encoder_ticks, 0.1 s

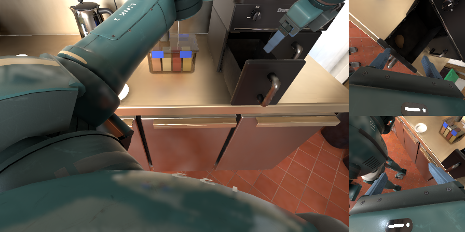R joints 87 48 -43 110 -44 90 -39, 318 -103 373, -24 72 -65, 90 42 13, 110. L joints 106 16 -92 65 -105 101 123, 614 148 253, 32 33 -89, 94 -25 25, 84. Torso joints 384. Camera 85 54 448, 47 45 -76, 69 -72 0
3039,2590,1556,3301,1550,3076,1605,110,3259,2225,1006,2784,855,3195,3451,84,384

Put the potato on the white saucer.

3039,2590,1556,3301,1550,3076,1604,110,3243,2219,1035,2658,885,3185,3475,84,384
